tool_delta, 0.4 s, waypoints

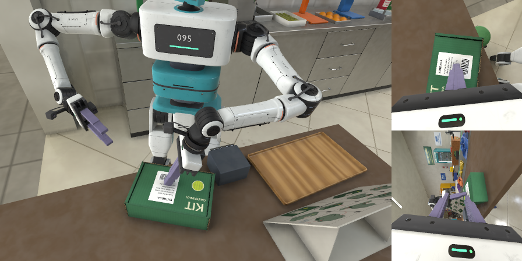R -259 533 548, 73 9 -68, 3 99 17, 51. L -46 611 437, -40 91 -6, -12 1 99, 0. Base. Camera 1502, 4 67 74, 100 -6 0

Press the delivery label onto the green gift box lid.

R500501500500500500500 L500523486499499500501 B500500500
